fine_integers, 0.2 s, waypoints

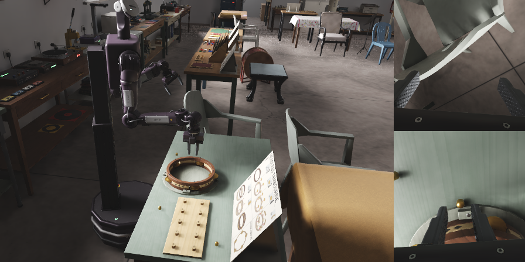R 390 -391 62, 0 0 -100, 93 -36 0, 32. L 399 319 195, 46 13 -88, -78 -41 -47, 110. Base. Camera 62 -1893 973, 20 87 -45, 98 -21 3
38992,-39054,6179,25901,17762,-25,3200,39920,31927,19483,-23197,14463,-4612,11000,0,0,0

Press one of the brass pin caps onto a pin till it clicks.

38836,-39413,6121,25002,19029,-29,3200,39963,32009,19421,-23218,14474,-4582,11000,12,25,1
